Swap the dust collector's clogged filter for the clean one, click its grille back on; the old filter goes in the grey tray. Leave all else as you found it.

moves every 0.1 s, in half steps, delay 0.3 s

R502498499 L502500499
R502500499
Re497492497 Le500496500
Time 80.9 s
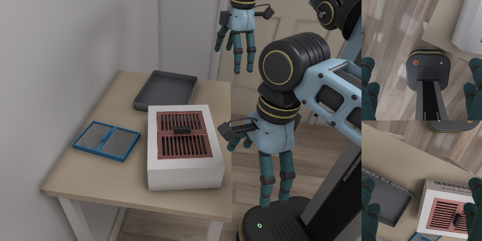C540 R540578414501600500528499404112t519434631i519566631m481566631r481434631e578514480 L540592328500600500471500596112t519566631i519434631m481434631r481566631e590547271

Re495486498 Le500492500
Re493476499 L504500498e502486499
R504500498e490470498 Le502480499
Re488464499 Le502476499
Re488460497 Le502474499
Re488460497 Le502474499
Re487460495 Le503474501
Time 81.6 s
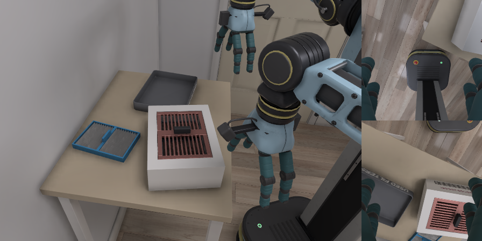C540 R540578414501600500528500404112t519434631i519566631m481566631r481434631e577509480 L540592328500600500471500596112t519566631i519434631m481434631r481566631e591543271

Re485460496 Le503474501
Re485460496 L502498499e501474502
R503496501e487464495 Le501476502
Re491474495
hold
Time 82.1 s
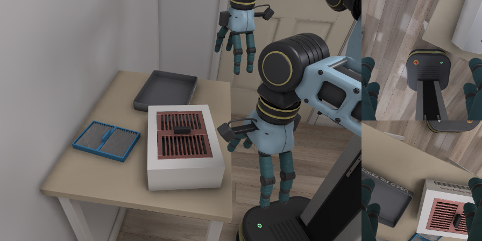C540 R540578414501600500528500404112t519434631i519566631m481566631r481434631e574501479 L540592328500600500471500596112t519566631i519434631m481434631r481566631e591538271

hold
hold
hold
B504499500
R504498498 B514497500
B527494500
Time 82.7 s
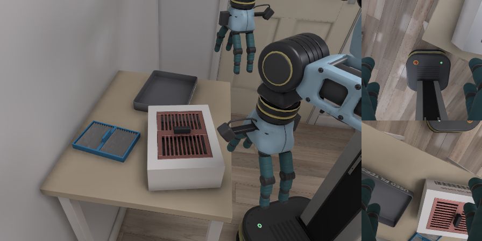C540 R540578414501600500528500404112t519434631i519566631m481566631r481434631e573498478 L540592328500600500471500596112t519566631i519434631m481434631r481566631e591536271

B537491500
B544490501
B547489501
B546490500
B540491500
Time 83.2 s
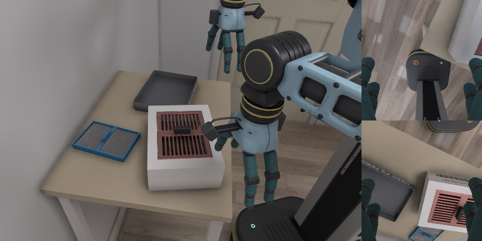C540 R528578413500600500528500404112t519434631i519566631m481566631r481434631e558498477 L528592327500600500471500596112t519566631i519434631m481434631r481566631e576536270

B531493500
B520495500
hold
hold
hold
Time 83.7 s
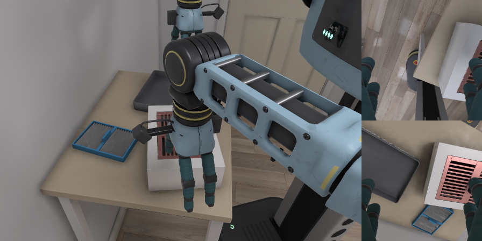C540 R505578411501600500528499404112t519434631i519566631m481566631r481434631e539498476 L506592325500600500471500596112t519566631i519434631m481434631r481566631e557536268

hold
hold
hold
hold
hold
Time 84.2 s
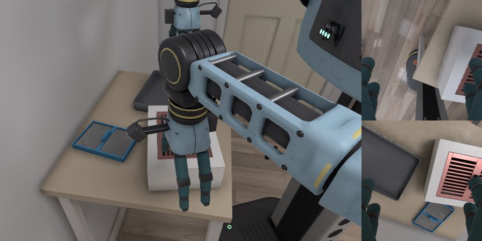C540 R506578412500600500528500404112t519434631i519566631m481566631r481434631e538498476 L506592325500600500471500596112t519566631i519434631m481434631r481566631e557536268

hold
hold
hold
R501508513500504500500t500502500i500498500m500498500r500502500 L501498517500502500500t500498500i500502500m500502500r500497500
R501518528500508500500t500512500i500488500m500488500r500512500 L504496538500504500500t500488500i500512500m500512500r500488500
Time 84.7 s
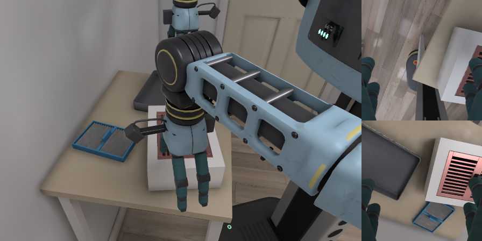C540 R505578412501600500528500404112t519434631i519566631m481566631r481434631e538498476 L506592325500600500471500596112t519566631i519434631m481434631r481566631e557536268

R500534550501514502500 L506492572500508500500t500488500i500512500m500512500r500488500
R500544570501518502500t500511500i500489500m500489500r500511500 L505490596500512500500t500489500i500511500m500511500r500489500
R499552581501522502500t500511499i500490499m500490499r500510499e548580553 L504488617500514500500t500489500i500511500m500511500r500489500
R500556579501522502500t500511500i500489500m500489500r500511500e547564541 L505486625501514502500t500489500i500511500m500511500r500489500
R502548565503520501500t500511500i500489500m500489500r500511500e536522521 L505488629501514502500t500489500i500511500m500511500r500489500
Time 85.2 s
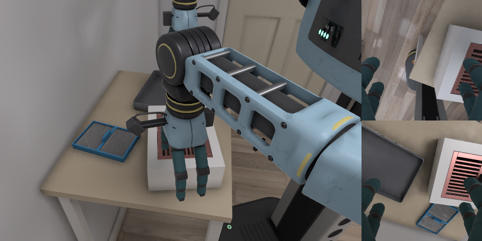C540 R505581417501600500523500403094t519445631i519556632m481556632r481444632e542505482 L506591333500600500474500597094t519555631i519444631m481444631r481556631e552536274

R502536549503514501500t500511500i500488500m500488500r500512500 L506490627501514502500t500489500i500511500m500511500r500489500
R505518531t500505500i500491500m500491500r500509500 L505502620503514501500t500496500i500510500m500510500r500490500
Rt500504500i500496500m500496500r500504500 L506512611503514501500t500496500i500504500m500504500r500496500
Rt500504500i500495500m500495500r500505500 L507526584503512501500t500497500i500504500m500504500r500496500
R503500501500502500500t500514498i500481497m500481497r500519497 L505534555501510502500t500495499i500507499m500507499r500493499
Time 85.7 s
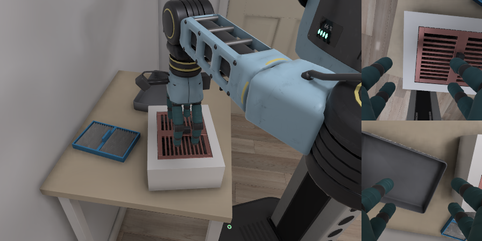C540 R504592431500600499510499400063t519461631i519541631m481541631r481459631e550510487 L506589359500600499484501599064t519539631i519459632m481459632r481541631e543535295

Rt500506499i500491499m500491499r500509499 L502528525t500483497i500525495m500525495r500475495
Rt500497500i500503500m500503500r500497500 Lt500494499i500509499m500509499r500491499
Ri500509501m500509501r500491501 L504504500t500503500i500495500m500495500r500505500
hold
Lt500506501r500510501
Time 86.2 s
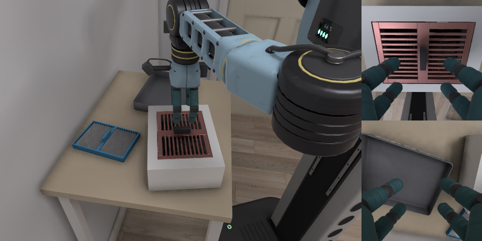C540 R504592433500600500508500400040t519471630i519527630m481527630r481473630e550509487 L506595374500600499491501600037t519528630i519475630m481475630r481525630e541537306

hold
hold
hold
R505496496 L503498497
hold
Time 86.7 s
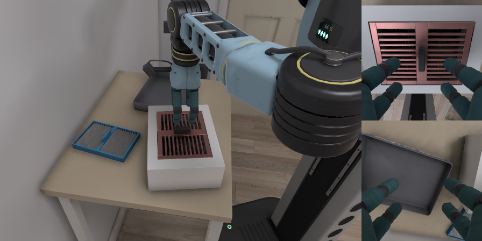C540 R504592432500600500508500400055t519464631i519536631m481536631r481464631e550509487 L506595374500600500492500600053t519535631i519465631m481465631r481535631e541537306

hold
L504498498
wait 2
L504520498t500495500i500505500m500505500r500495500
L504540498500498500500
L504556498t500495500r500495500
L504560498t500495500i500505500m500505500r500495500
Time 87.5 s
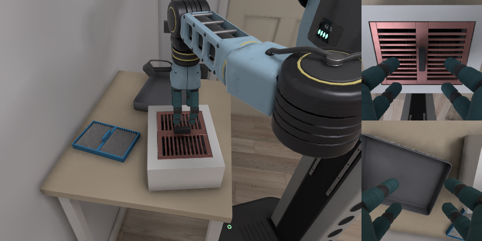C540 R504592432500600500508500400055t519464631i519536631m481536631r481464631e550509487 L506595374500600500492500600053t519535631i519465631m481465631r481535631e541538306

L504558500t500495500i500504500m500504500r500495500
L504550498t500495500i500505500m500505500r500495500
L504532498t500495500i500504500m500504500r500495500
Lt500495500i500504500m500504500r500495500
L502504499t500495500i500504500m500504500r500495500
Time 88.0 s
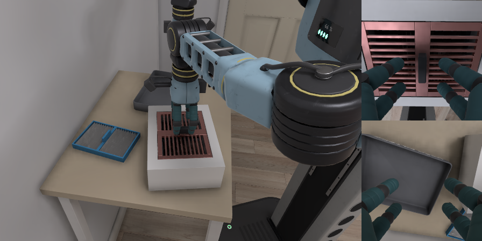C540 R504592432500600500508500400055t519464631i519536631m481536631r481464631e550509487 L507607374500600500491500600039t519527631i519472631m481472631r481528631e542543307

Lt500495500i500504500m500504500r500495500
Lt500495500i500504500m500504500r500495500
Lt500495500i500504500m500504500r500495500
Lt500495500i500504500m500504500r500495500
Lt500495500i500504500m500504500r500495500
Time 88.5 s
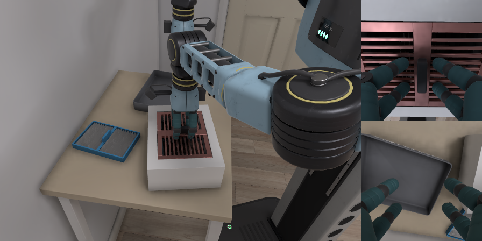C540 R504592432500600500508500400055t519464631i519536631m481536631r481464631e550509487 L507610374500600500491500600025t519519631i519477631m481477631r481521631e542544307

Lt500495500i500504500m500504500r500495500
Lt500495500i500504500m500504500r500495500
Lt500500499i500504500m500504500r500495500
Lt500501499i500499500m500499500r500495500
Lt500492497i500508497m500508497r500490496
